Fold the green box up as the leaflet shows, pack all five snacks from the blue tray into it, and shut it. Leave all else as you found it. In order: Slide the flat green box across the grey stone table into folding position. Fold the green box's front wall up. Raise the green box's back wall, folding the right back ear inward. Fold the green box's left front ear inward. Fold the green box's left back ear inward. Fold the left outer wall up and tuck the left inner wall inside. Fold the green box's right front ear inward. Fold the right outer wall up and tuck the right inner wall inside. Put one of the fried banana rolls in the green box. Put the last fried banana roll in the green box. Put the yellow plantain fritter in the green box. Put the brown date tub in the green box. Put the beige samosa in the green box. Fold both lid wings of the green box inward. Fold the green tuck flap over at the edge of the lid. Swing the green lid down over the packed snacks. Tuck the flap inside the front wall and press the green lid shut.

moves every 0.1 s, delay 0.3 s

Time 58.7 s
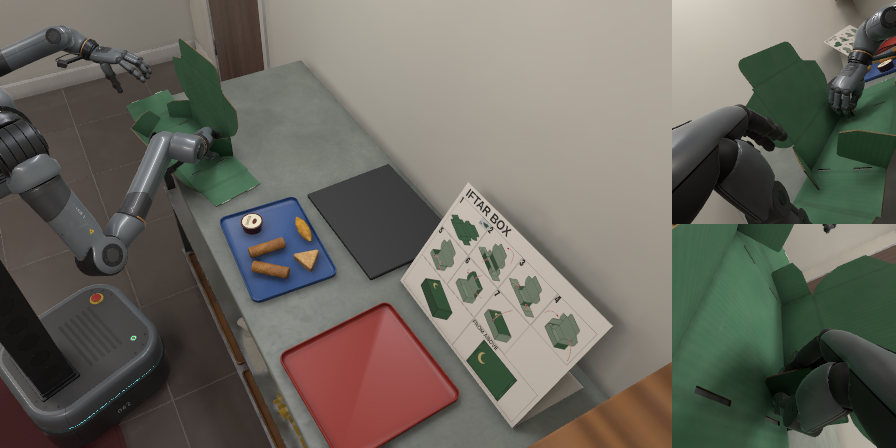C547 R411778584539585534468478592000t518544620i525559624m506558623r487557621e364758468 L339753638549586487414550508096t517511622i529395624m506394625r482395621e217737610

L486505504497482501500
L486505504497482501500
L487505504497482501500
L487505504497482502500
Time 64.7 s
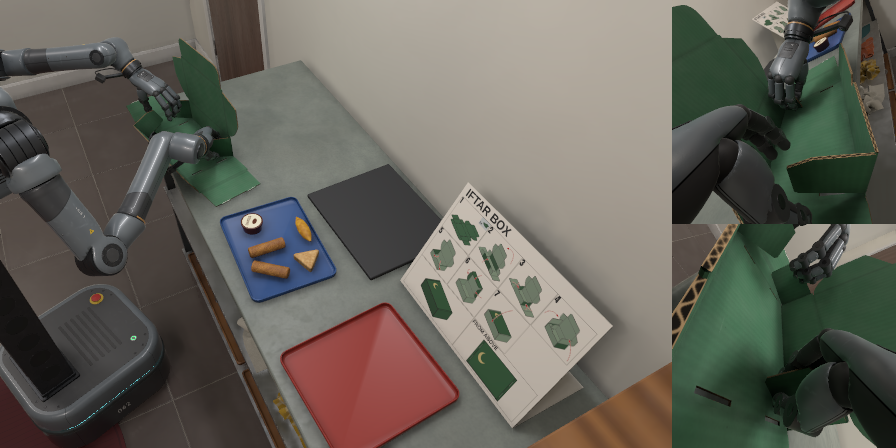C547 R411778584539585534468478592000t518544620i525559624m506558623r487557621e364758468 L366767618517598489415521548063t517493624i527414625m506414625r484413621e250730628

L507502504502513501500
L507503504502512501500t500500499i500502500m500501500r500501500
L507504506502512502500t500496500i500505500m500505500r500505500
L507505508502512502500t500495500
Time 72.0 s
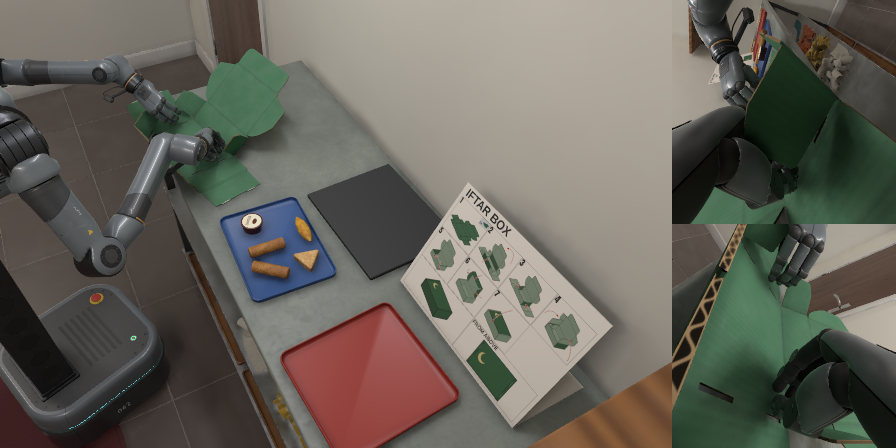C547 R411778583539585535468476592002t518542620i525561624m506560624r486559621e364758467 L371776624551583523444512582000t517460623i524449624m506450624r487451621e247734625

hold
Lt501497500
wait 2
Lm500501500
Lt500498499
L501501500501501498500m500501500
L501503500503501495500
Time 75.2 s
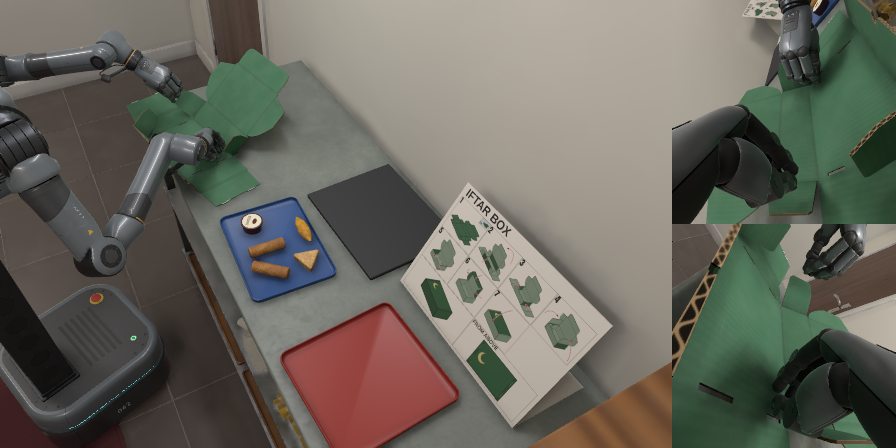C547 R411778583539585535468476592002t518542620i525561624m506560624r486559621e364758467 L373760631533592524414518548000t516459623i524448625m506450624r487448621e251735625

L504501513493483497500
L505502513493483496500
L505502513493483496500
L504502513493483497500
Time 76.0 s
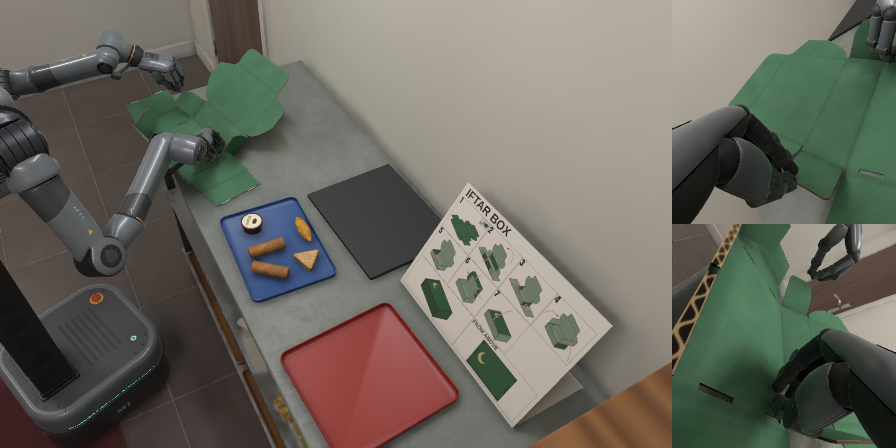C547 R411778584539585535468477592002t518542620i525561624m506560624r486559621e364758467 L374759642530594516405531496000t516459623i524448625m506450624r487448621e253743618

L505512508495486497500
L506520504496489497500
L506527497497493499500
L506526490
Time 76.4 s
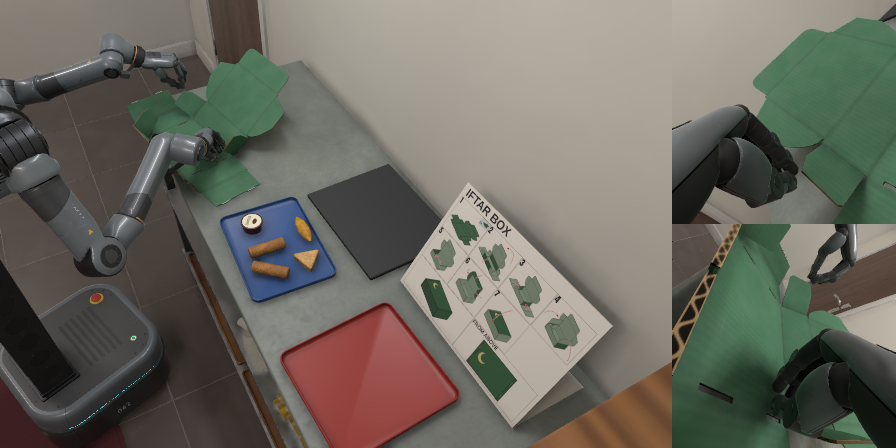C547 R411778584539585535468477592002t518542620i525561624m506560624r486559621e364758467 L376761648532594513412534467000t516459623i524448625m506450624r487448621e257750611

L506512481
L507497475
L512491472
L517494473
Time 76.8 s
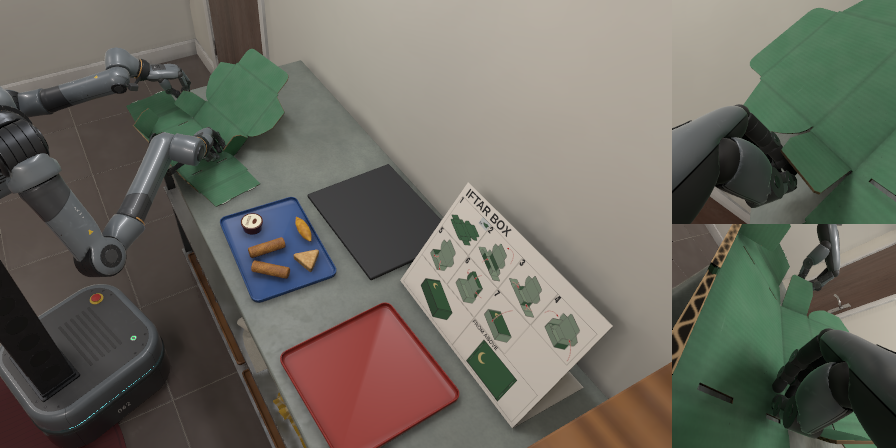C547 R411778584539585535468477592002t518542620i525560624m506560624r486559621e364758467 L377770644532594512415534461000t516459623i524448625m506450624r487448621e258755605

L523500476
L527506480
L528513486
L526518491t501497499
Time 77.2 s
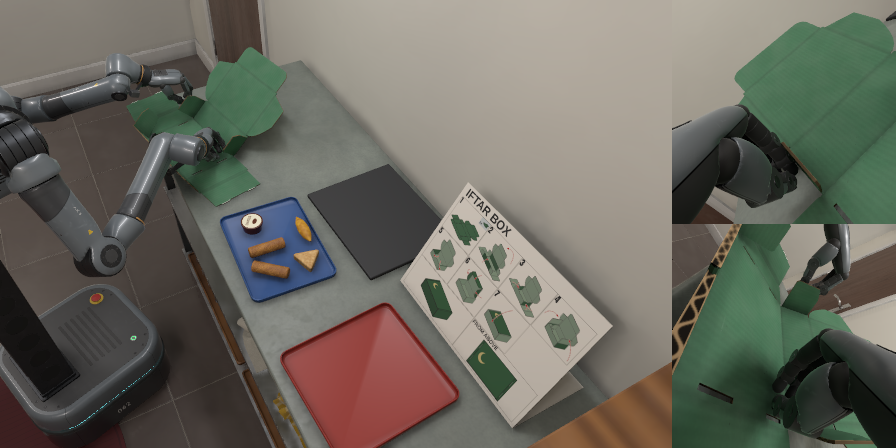C547 R411778584539585535468477592002t518542620i525560624m506560624r486559621e364758467 L384768633532594513415534461000t516459623i524449624m506450624r487448621e264756601

L521519495
L517517497
L510511498t500498499
L503504498
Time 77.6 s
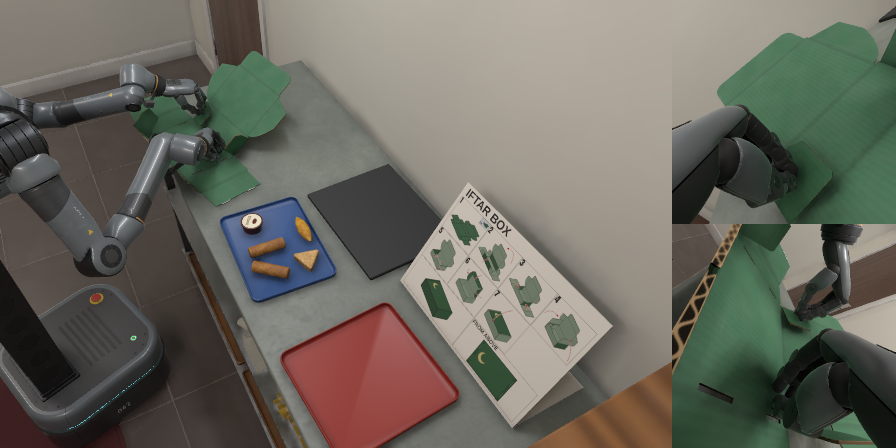C547 R411778584539585535468477592002t518542620i525561624m506560624r486559621e364758467 L394774629532594513414534461000t516460623i524449624m506450624r487448621e272756598

L495492495t502486495i499509497m500504499
L489480490t503482492i499511495m500505497
L487475485499503503500t502490497i499506498m500503499
L487476482498505506500t501500500i500501500m500501500
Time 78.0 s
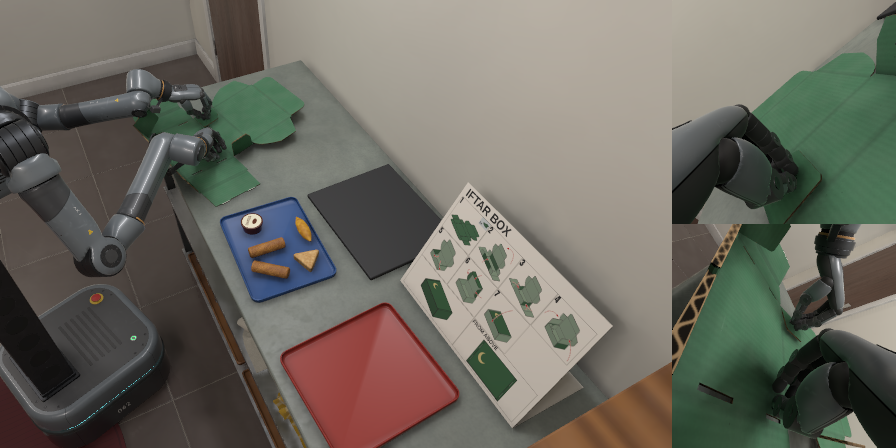C547 R411778584539585535468476592002t518542620i525560624m506560624r486559621e364758467 L395774627532594513414534461000t516459623i524449624m506450624r487448621e273757597

L490481479497508510500t501501500i500501500m500500501
L492486477496511513500i500501499
L491494477496513514500t500499499m500500499
L489503477497514514500m500500499
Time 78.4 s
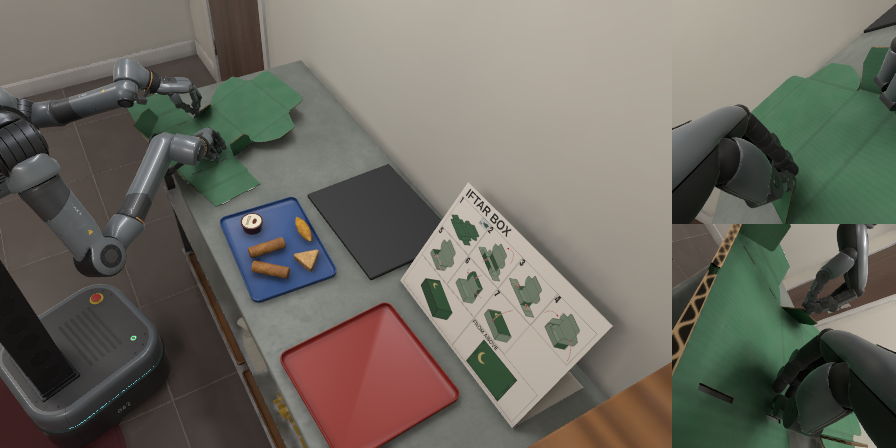C547 R411778583539585535468477592002t518542620i525560624m506560624r486559621e364758467 L389764619526596508410527467000t516459623i524448625m506450625r487448621e271756600

L487513477497514513500e499494510
L486519479497514512500
L491514488498509508500i500502500
L497506496
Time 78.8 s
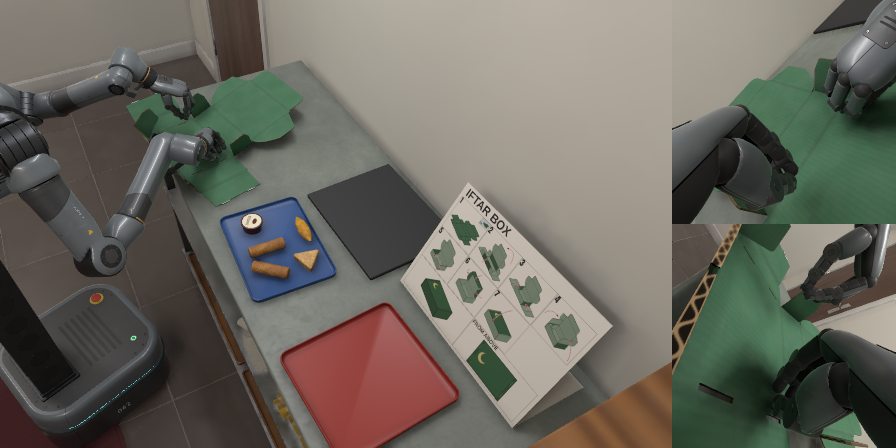C547 R411778583539585535468476592002t518542620i525561624m506560624r486559621e364758467 L383765609507600500401507485000t516460622i524448624m506450624r487448621e273752604

Ri499487495
Lt501498500
L502503500
L504513501501500500500
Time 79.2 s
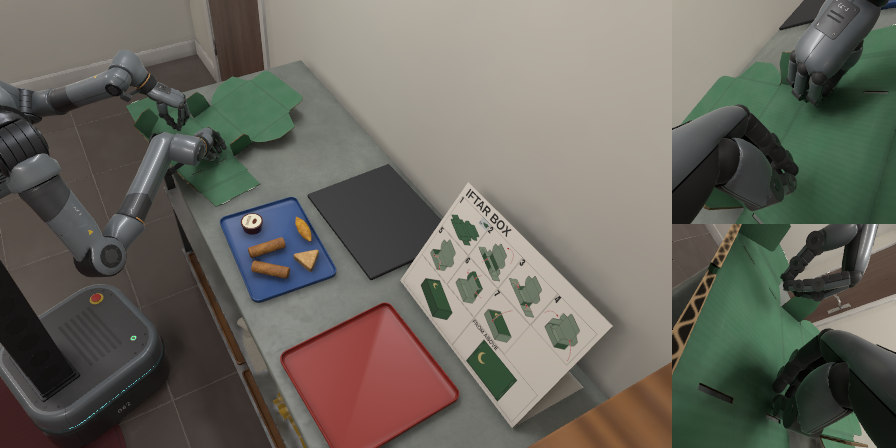C547 R411778583539585535468476592002t518542620i525561624m506560624r486559621e364758467 L379769605501600498400500493000t516460622i524449625m506450624r487448621e272752605

L505524502i500502499
L504525502501500501500
L503520502
L503516501
R501514494t500498500i499489496m500502500r500502500 L502513500
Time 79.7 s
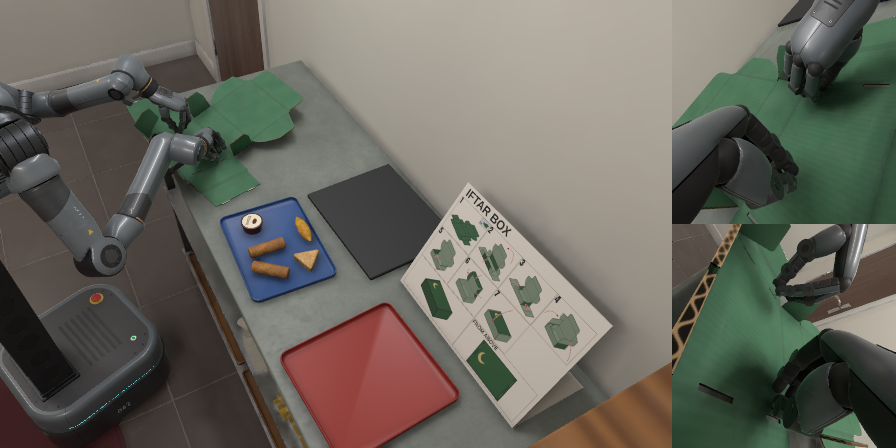C547 R411778584539585535468477592002t518542620i525560624m506560624r486559621e364758467 L380775606500600499400500493000t516460623i524449625m506450624r487448621e271753604

R498506491t500488502i500497497m500509500r499512500 L501510500t502492497i500505498m500502499
R495494488t499480503i501506499m500514500r499512500 L501510500500500501500t503479492i499512495m500506498
R497474487t499477504i501514502m500512501r499510500 Lt505468483i498519490m500509495
R500460488498498500500t499483502i501516503m500507501r499508500 Lt506468483
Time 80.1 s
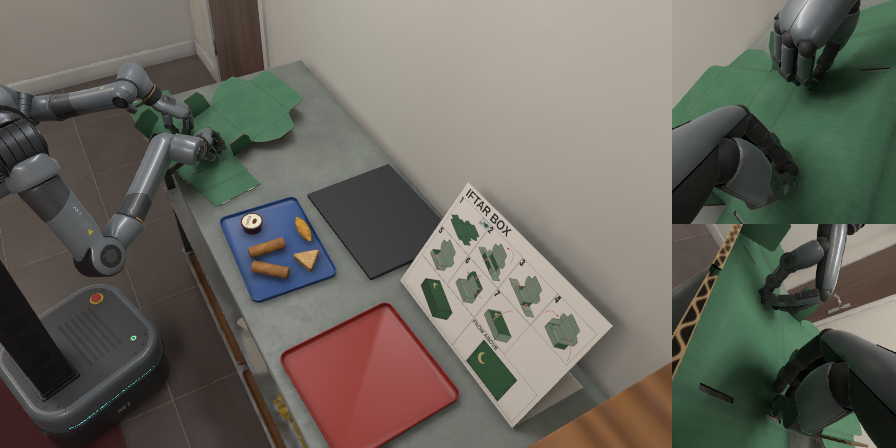C547 R411778583539585534468477592003t518541620i525558623m506562624r486560621e364758466 L381779606501600500400501493000t516460623i524449624m506450624r487448621e270754603

R509466494494493501500t500493500i501511502e529485503
R519479500490488503500t500498500e540480514 Lt507470484
R525488505488486503500i500503501m500501500 L499509500
R525493507488486503500
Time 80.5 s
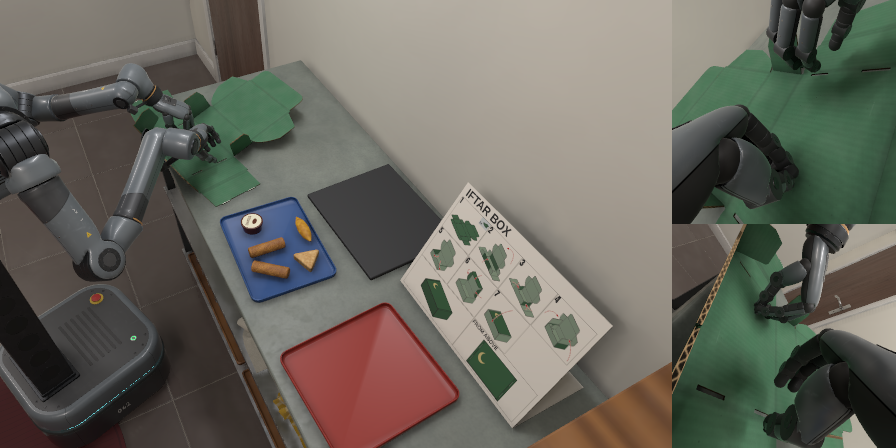C547 R410767577538587532466481592039t517518624i526572624m506575625r485574621e370754463 L381779606501600500400501493000t515457622i524452623m506451624r487448621e271754604

R524495507488487503500
R524496507489487502500
R521505506492490502500 L499509500
R516515507495494502500t500503500i500496500m500497500r500497500
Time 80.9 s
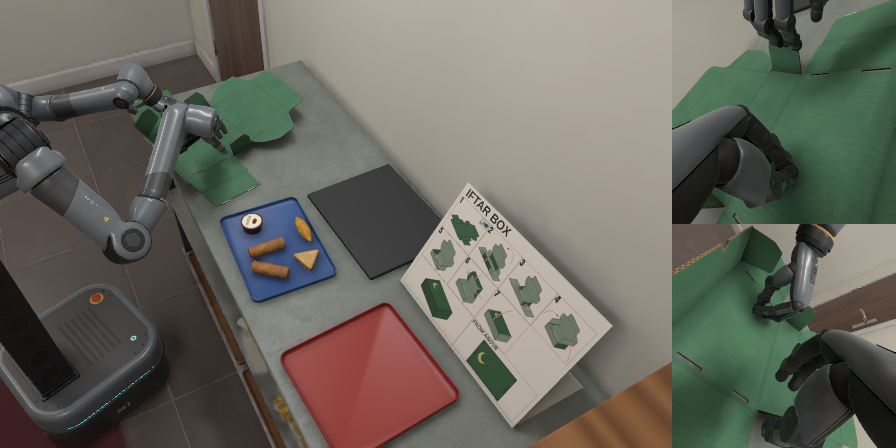C547 R419762578529593523448495585042t517517624i526576625m506576625r485576621e387744473 L381779606501600500400501493000t515456622i524451623m506450624r487448621e270754603

R510520507497497501500t500509500i499491500m500491500r501492500
R506520506t500504500i500497500m500499500r501493500
R503517506t501515497i499492498m500496499r501494500
R501513506t500503500i500495500m500496500
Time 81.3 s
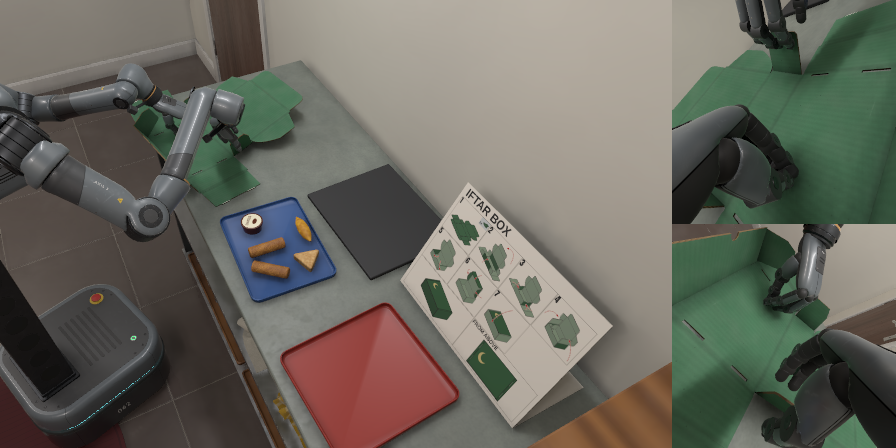C547 R426764581524596517438502578041t517518624i526575625m506576625r485576621e392739480 L381779606501600500400501493000t515456621i524451623m506450624r487448621e270754603

R501507504t500502500r500497500
Rt500499501m500496500
Rt501511498i500494498m500497499
Rt500500501i500496500m500498500r500498500
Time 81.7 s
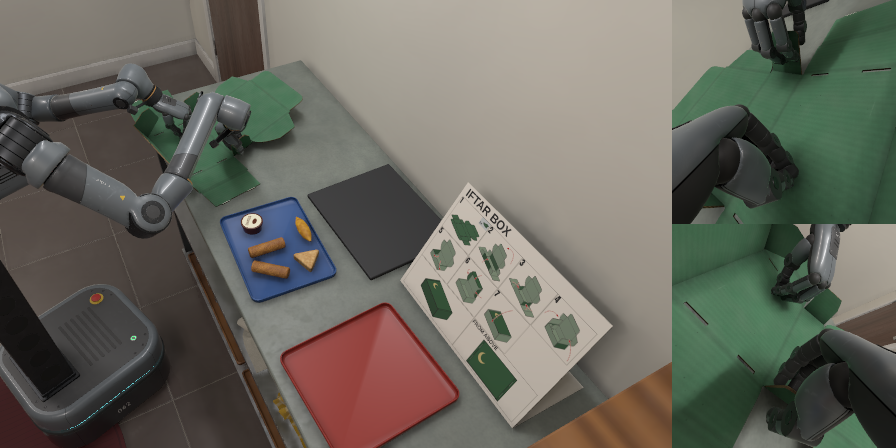C547 R427771583524596516437503578022t517529623i525566625m506568625r486567621e391740483 L381779606501600500400501493000t515456621i524451623m506450624r487448621e270754603

Rt500502501i500495500m500496500r500495500
Rt499501501m500496500
Rt500504500i499495500m500495500r500495500
Rt500500499i500499500m500495500r500495500
